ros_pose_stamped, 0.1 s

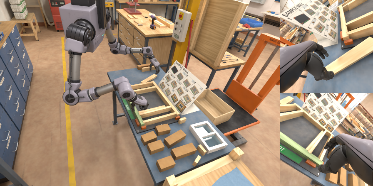R 400 -291 159, 0 0 -100, 87 50 0, 58, tips 15 10 124, 24 83 125, 5 83 125, -11 40 66, -27 38 59. L 499 358 65, 0 0 -100, -83 56 0, 54, tips 15 -12 124, 24 -81 125, 5 -81 125, -11 -40 66, -27 -37 59. Base. Camera 414 -1016 894, -2 77 -64, 99 9 8
right_pose: {position: {x: 0.3997, y: -0.2915, z: 0.1586}, orientation: {x: 0.501, y: 0.865, z: -0.001, w: 0.001}}
right_gripper: {position: 0.0579}
right_thumb: {thumb_x: 0.0152, thumb_y: 0.0105, thumb_z: 0.1242}
right_index: {index_x: 0.0238, index_y: 0.0833, index_z: 0.1254}
right_middle: {middle_x: 0.0050, middle_y: 0.0834, middle_z: 0.1254}
right_ring: {ring_x: -0.0113, ring_y: 0.0399, ring_z: 0.0658}
right_little: {little_x: -0.0271, little_y: 0.0379, little_z: 0.0591}
left_pose: {position: {x: 0.4991, y: 0.3576, z: 0.0653}, orientation: {x: -0.467, y: 0.884, z: -0.001, w: 0.000}}
left_gripper: {position: 0.0542}
left_thumb: {thumb_x: 0.0147, thumb_y: -0.0120, thumb_z: 0.1239}
left_index: {index_x: 0.0236, index_y: -0.0810, index_z: 0.1252}
left_middle: {middle_x: 0.0050, middle_y: -0.0814, middle_z: 0.1254}
left_ring: {ring_x: -0.0113, ring_y: -0.0402, ring_z: 0.0663}
left_little: {little_x: -0.0270, little_y: -0.0373, little_z: 0.0594}
base: {forward: 0.0000, left: 0.0000, turn_left: 0.000}

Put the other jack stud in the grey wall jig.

right_pose: {position: {x: 0.3996, y: -0.2916, z: 0.1586}, orientation: {x: 0.501, y: 0.866, z: -0.001, w: 0.001}}
right_gripper: {position: 0.0578}
right_thumb: {thumb_x: 0.0155, thumb_y: 0.0103, thumb_z: 0.1240}
right_index: {index_x: 0.0236, index_y: 0.0833, index_z: 0.1254}
right_middle: {middle_x: 0.0050, middle_y: 0.0838, middle_z: 0.1254}
right_ring: {ring_x: -0.0114, ring_y: 0.0398, ring_z: 0.0658}
right_little: {little_x: -0.0274, little_y: 0.0378, little_z: 0.0592}
left_pose: {position: {x: 0.4990, y: 0.3577, z: 0.0644}, orientation: {x: -0.467, y: 0.884, z: -0.001, w: 0.001}}
left_gripper: {position: 0.0538}
left_thumb: {thumb_x: 0.0147, thumb_y: -0.0124, thumb_z: 0.1239}
left_index: {index_x: 0.0236, index_y: -0.0808, index_z: 0.1252}
left_middle: {middle_x: 0.0050, middle_y: -0.0817, middle_z: 0.1254}
left_ring: {ring_x: -0.0115, ring_y: -0.0402, ring_z: 0.0664}
left_little: {little_x: -0.0266, little_y: -0.0375, little_z: 0.0590}
